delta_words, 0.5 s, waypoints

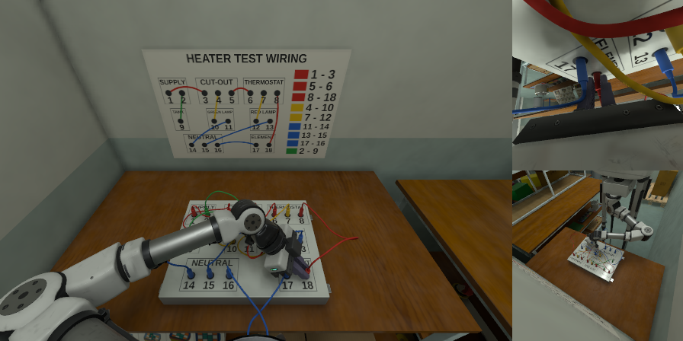R 122 542 259, 63 76 -17, 26 0 97, 12. Base. Head 0 39. Camera 615, 0 63 78, 100 0 0

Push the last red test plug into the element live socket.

R right 1 open 17 B500500500
